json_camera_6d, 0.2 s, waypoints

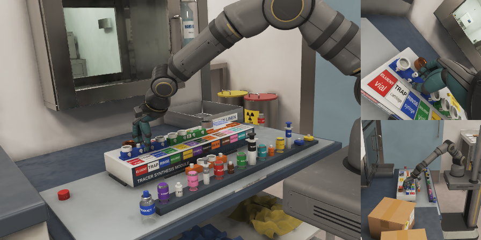R -100 73 874, 6 97 25, -61 -16 78, 14, tips 13 27 104, 20 53 105, 6 53 105. Base. Camera 1145, -7 -97 -25
{"arm": {"position": [-0.100, 0.073, 0.874], "rotation": [-0.791, 0.199, -0.578, -0.608, -0.161, 0.777], "gripper": 0.014, "thumb": [0.013, 0.027, 0.104], "index": [0.020, 0.053, 0.105], "middle": [0.006, 0.053, 0.105]}, "base": [0.000, 0.000, 0.000]}

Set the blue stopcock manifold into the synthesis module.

{"arm": {"position": [-0.099, 0.089, 0.878], "rotation": [-0.785, 0.200, -0.587, -0.616, -0.150, 0.773], "gripper": 0.000, "thumb": [0.016, 0.052, 0.094], "index": [0.018, 0.040, 0.100], "middle": [0.005, 0.041, 0.100]}, "base": [0.000, 0.000, 0.000]}
